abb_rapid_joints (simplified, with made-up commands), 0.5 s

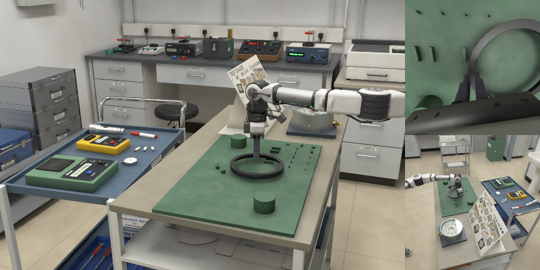R joints -42 94 93 56 86 90 151, 889 160 41, -1 0 -100, -27 96 1, 12. Torso joints 612. Base. Camera 549 1543 632, 34 -87 -35, -93 -36 -2
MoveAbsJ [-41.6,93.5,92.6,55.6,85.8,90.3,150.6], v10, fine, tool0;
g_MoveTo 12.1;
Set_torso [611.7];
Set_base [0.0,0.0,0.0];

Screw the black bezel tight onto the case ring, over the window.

MoveAbsJ [-40.8,99.4,89.5,56.4,82.4,96.0,148.0], v200, fine, tool0;
g_MoveTo 0.0;
Set_base [0.1,0.1,0.0];
